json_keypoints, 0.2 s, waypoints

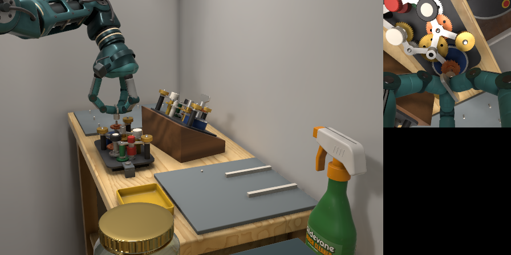R 298 240 92, 0 1 -100, -75 66 1, 3, tips 0 -8 135, 11 6 137, -7 4 136. Base. Camera 458 -701 379, 1 95 -32, 100 -1 1
{"arm": {"points": [298.2, 238.4, 211.5, 306.9, 232.5, 91.4, 289.5, 247.6, 91.7], "thumb": [0.0, -8.3, 135.4], "index": [10.9, 6.3, 136.7], "middle": [-7.4, 4.3, 136.2]}, "base": [0.0, 0.0, 0.000]}

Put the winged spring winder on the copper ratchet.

{"arm": {"points": [297.4, 238.2, 205.5, 305.8, 233.6, 85.4, 290.7, 246.7, 85.5], "thumb": [0.0, -2.6, 131.2], "index": [-1.1, -0.7, 127.7], "middle": [1.9, -1.3, 127.7]}, "base": [0.0, 0.0, -0.001]}
